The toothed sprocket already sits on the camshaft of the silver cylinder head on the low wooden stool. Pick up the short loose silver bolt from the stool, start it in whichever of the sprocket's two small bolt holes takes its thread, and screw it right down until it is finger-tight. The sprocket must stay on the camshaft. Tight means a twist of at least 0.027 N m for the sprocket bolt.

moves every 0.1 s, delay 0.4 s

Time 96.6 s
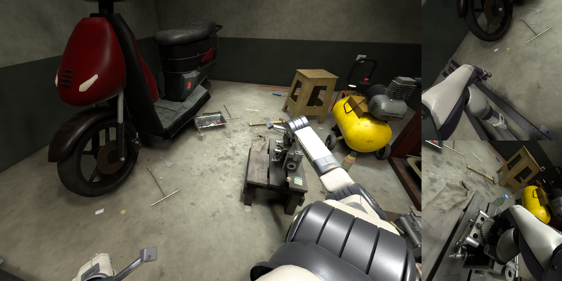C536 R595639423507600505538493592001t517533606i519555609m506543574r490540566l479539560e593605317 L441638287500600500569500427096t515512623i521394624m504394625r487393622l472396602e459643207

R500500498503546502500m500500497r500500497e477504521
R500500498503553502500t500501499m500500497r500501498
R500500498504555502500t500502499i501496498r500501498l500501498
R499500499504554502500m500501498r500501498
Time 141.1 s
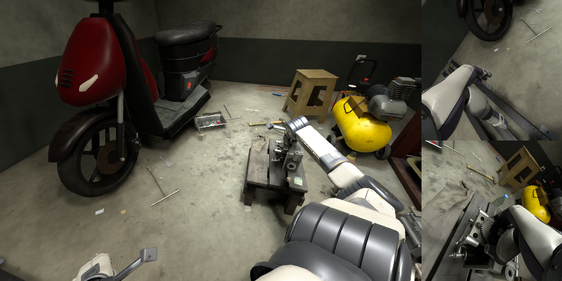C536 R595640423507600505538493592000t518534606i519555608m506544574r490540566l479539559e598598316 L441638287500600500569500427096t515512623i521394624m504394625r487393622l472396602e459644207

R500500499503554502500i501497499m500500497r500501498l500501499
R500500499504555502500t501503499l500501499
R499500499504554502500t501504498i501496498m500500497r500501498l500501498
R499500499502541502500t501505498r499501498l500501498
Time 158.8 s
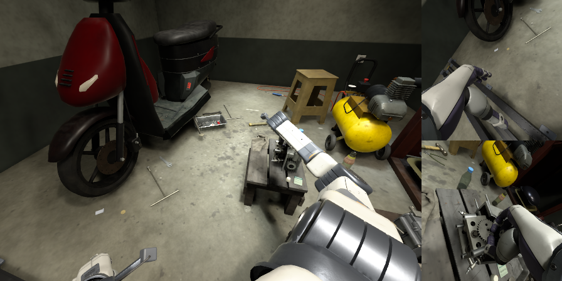C536 R595640423507600504584492554002t518533606i519557607m506545563r490542557l478542552e590597326 L441638287500600500569500427096t515512623i521394624m504394625r487393622l472396602e459644207

Rt500502500i500502500m500499505r500500502l500500501
Rm500498507r500499506l501497503
Ri500498500m500499510r500498509l501497507
Rt500505500i500496500
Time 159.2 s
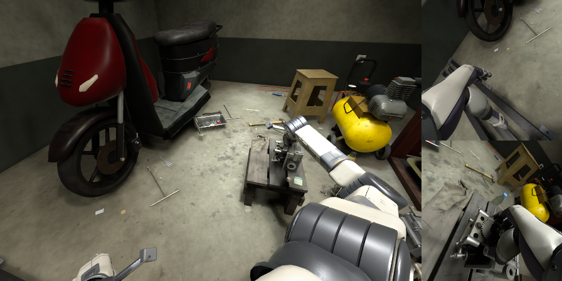C536 R595640423508600505538493592006t518531606i518559607m506545563r490542557l478542552e599596317 L441638287500600500569500427096t515512623i521394624m504394625r487393622l472396602e459644207

Rl500500504
Rt500499500i500496500
Ri500496501
Rt500500499i500500499
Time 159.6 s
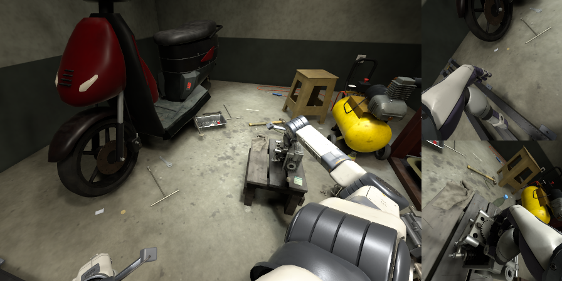C536 R595640423508600505537492593004t518532606i518560607m506543571r490540563l479539556e599596317 L441638287500600500569500427096t515512623i521394624m504394625r487393622l472396602e459644207

R500501500t500503499i500499498m500500499r500501499l500500499
Rm500500497r500500497l501500497
Ri500498499
R500500499501514501500m500500497r500500497l501500497e497499505
R500501499502534502500t500502499i500498500m500500497r500500497
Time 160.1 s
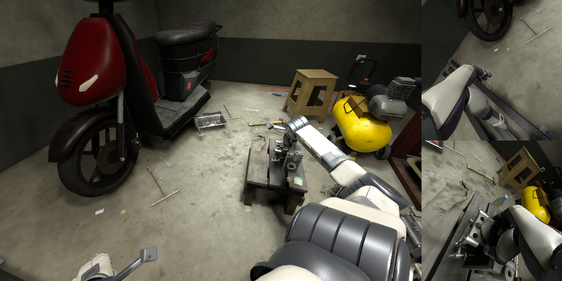C536 R595640423508600505537492592002t517533606i519555608m506543574r490540566l479539559e599596317 L441638287500600500569500427096t515512623i521394624m504394625r487393622l472396602e459644207

R500500499503548503500t501503499m500500497l500501498
R500500499504552503500i501497499m500500497r500501497
R500500499504553502500t501504498i501496498m500500497l500501498
R499501499503553502500m500500497r500500497l500501498
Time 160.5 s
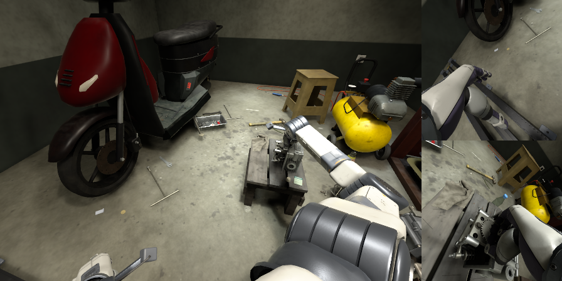C536 R595640423507600505543492590000t517534606i519556607m507543571r490540563l479539556e599596317 L441638287500600500569500427096t515512623i521394624m504394625r487393622l472396602e459644207

R498500499502539501500t500505497i500496498m500500497r499501497l500501498
R499499499501519501500t501506497m500501498l500501498
R500500499500505500500t501506498i501495498m500501498
R500500500t501504499i501496499r500501499
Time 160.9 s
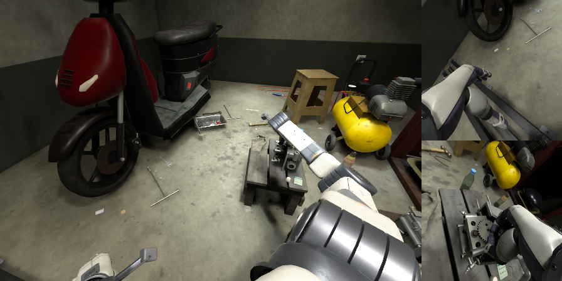C536 R595640423507600505591492541000t518534606i519555607m507543567r491541560l479540554e588597328 L441638287500600500569500427096t515512623i521394624m504394625r487393622l472396602e459644207

Rt500502500i500498500m500501500r500501500
Ri500498499m500500502r500501501l500499501
Rr500500502l500499502
Rm500499502
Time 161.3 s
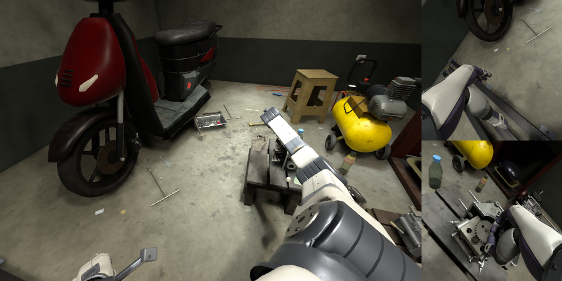C536 R594640422507600505600493507000t518535605i519555607m507544564r490541557l478542552e578598335 L441638287500600500569500427096t515512623i521394624m504394625r487393622l472396602e459644207

R500502500
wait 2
R500501500500497500500
R501501501498480499500t500501499i500499499
R501501501497461498500t500499500i500501500
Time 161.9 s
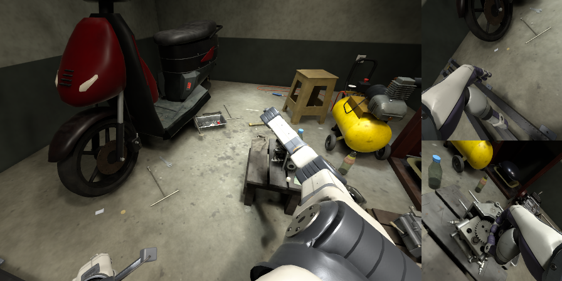C536 R594640422507600505599492507000t517535606i519555608m507544566r490542559l478541553e578598336 L441638287500600500569500427096t515512623i521394624m504394625r487393622l472396602e459644207

R501501501496449498500t500497500i500502500e541502465
R501500501496445498500t500496500i500503500
R501500502497446498500
R501499502498450497500
